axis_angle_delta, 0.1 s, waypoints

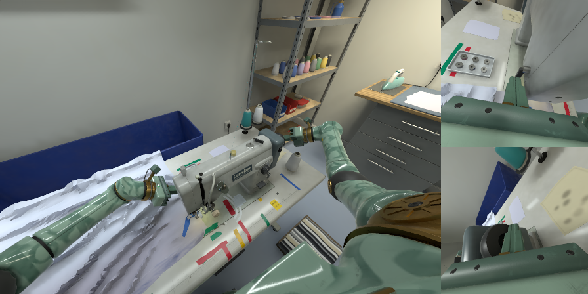R 512 -568 191, 70 50 -50, -2 -70 -71, 0. L 509 -65 119, 1 -82 -58, -100 -5 5, 0. Base. Head -28 42. Camera 124 -43 672, 66 -35 -67, -47 -88 0

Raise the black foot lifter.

right position: 0.0 1.1 2.3; rotation: 0.07 0.38 0.92 1.0
left position: 0.0 0.2 0.0; rotation: -0.97 -0.22 -0.10 0.2; gripper: 0.5
base: 0.0 0.0 0.0
